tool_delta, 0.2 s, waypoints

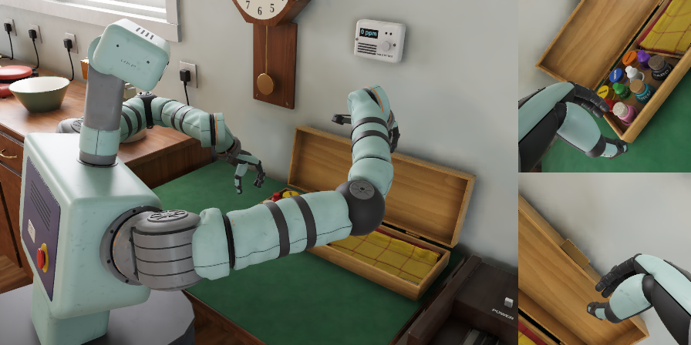R 303 472 1064, 15 97 18, 63 -23 74, 18, tips 13 24 105, 18 54 105, 4 54 106. L -23 593 1107, 0 100 0, -77 0 -63, 46, tips 12 -10 105, 18 -69 105, 3 -69 105. Base. Camera 733, 0 45 89, 100 0 0

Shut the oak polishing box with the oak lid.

R525523501498500500499t500501500i500500500m500501500 L464511503498499504506t500504500i500496500m500496500 B500500500
